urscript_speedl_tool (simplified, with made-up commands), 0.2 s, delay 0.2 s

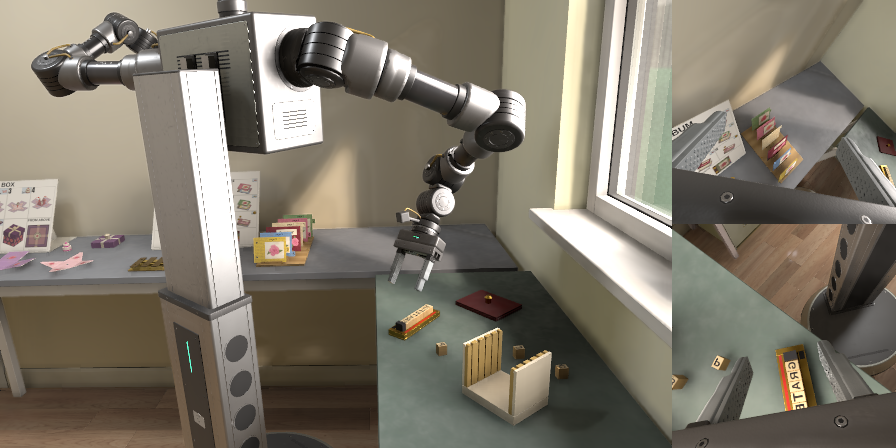R 140 479 1101, -42 79 -45, -74 0 68, 66. L -451 -4 1729, 71 60 36, 55 -16 -82, 110. Base. Camera 1370, -2 28 96, 100 5 0

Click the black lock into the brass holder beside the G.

halt
